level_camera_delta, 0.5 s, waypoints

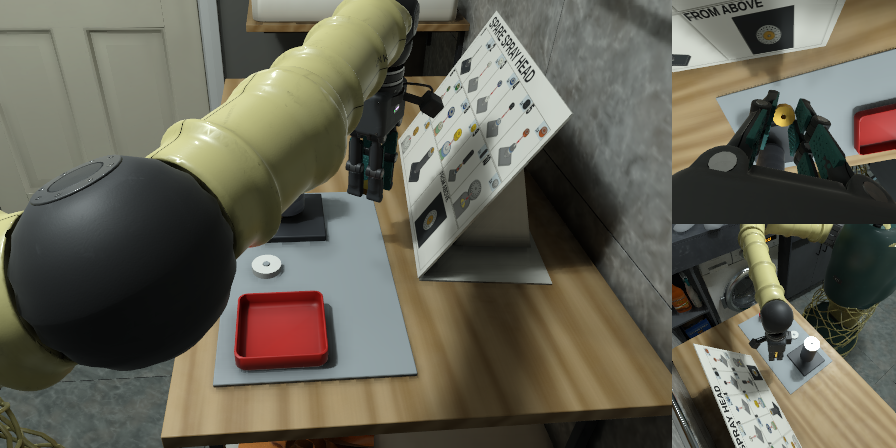R 60 425 691, 0 100 0, -45 0 -89, 24. Camera 540, 1 59 81, 100 -2 0

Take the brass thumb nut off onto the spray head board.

R500586500500538500491
